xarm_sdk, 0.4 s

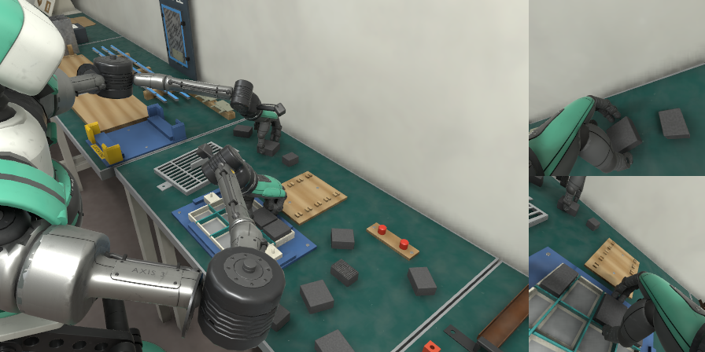R 498 20 40, 1 2 -100, 97 26 2, 45, tips 15 14 124, 24 74 125, 6 74 125, -10 43 56, -22 42 51. L 647 324 28, 1 0 -100, -80 -60 -1, 61, tips 15 -9 124, 24 -84 125, 6 -85 126, -10 -40 66, -22 -39 60. Base. Camera 215 -658 670, 32 75 -58, 92 -40 -2
right.set_servo_cartesian([497.6, 20.0, 40.1, 178.9, -0.9, 104.9])
right.set_gripper_position(397)
right.move_thumb(15.3, 14.0, 124.4)
right.move_index(23.6, 74.0, 125.2)
right.move_middle(6.2, 73.7, 125.2)
right.move_ring(-9.8, 42.9, 55.7)
right.move_little(-21.8, 41.6, 50.7)
left.set_servo_cartesian([647.1, 323.6, 28.4, -179.4, -0.5, -53.2])
left.set_gripper_position(541)
left.move_thumb(14.8, -8.5, 124.4)
left.move_index(23.5, -84.4, 125.4)
left.move_middle(6.4, -85.0, 125.6)
left.move_ring(-10.0, -40.2, 66.0)
left.move_little(-21.6, -38.9, 59.6)
base.move(0.0, 0.0, 0.0)

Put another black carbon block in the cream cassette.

right.set_servo_cartesian([497.3, 19.9, 38.8, 179.0, -0.9, 104.9])
right.set_gripper_position(450)
right.move_thumb(15.3, 11.3, 124.5)
right.move_index(23.8, 76.3, 125.3)
right.move_middle(6.2, 77.4, 125.0)
right.move_ring(-9.9, 43.1, 55.5)
right.move_little(-21.1, 40.8, 51.1)
left.set_servo_cartesian([647.2, 323.5, 28.4, -179.4, -0.5, -53.2])
left.set_gripper_position(410)
left.move_thumb(14.9, -15.9, 124.4)
left.move_index(23.5, -75.9, 125.5)
left.move_middle(6.4, -76.4, 125.7)
left.move_ring(-10.0, -40.5, 65.4)
left.move_little(-21.7, -38.9, 59.4)
base.move(-0.1, -0.1, 0.0)
